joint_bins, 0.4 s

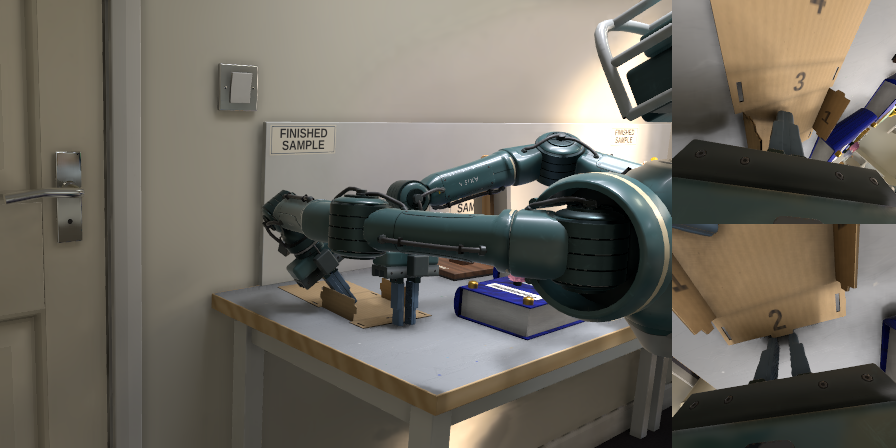R joints 104 -10 -111 66 -60 73 -101, 431 128 15, -11 7 -99, -18 -98 -5, 16. L joints 87 23 -95 43 130 -91 1, 564 139 16, -31 -53 -79, -18 -78 60, 0. Torso joints 251. Base. Camera -401 1024 404, 74 -65 -19, -65 -76 5

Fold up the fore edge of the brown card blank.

118 156 141 143 141 107 114 37 128 128 128 128 128 128 128 1 128 128 128 128
